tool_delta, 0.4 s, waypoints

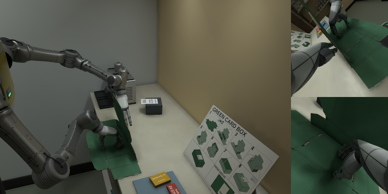R -195 813 1081, -1 100 1, 91 0 41, 56, tips 12 13 134, 24 85 134, 6 85 134, -11 89 131. L -149 776 1305, 4 99 11, -24 -9 97, 40, tips 30 -104 101, 27 -155 105, 5 -166 110, -19 -156 105. Base. Camera 1651, 0 43 90, 100 1 0

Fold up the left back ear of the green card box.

R498497515503499500501t500501500i501502501m500503501r500500500 L473505540527507499502t500500500i509495488r501500501 B500500500
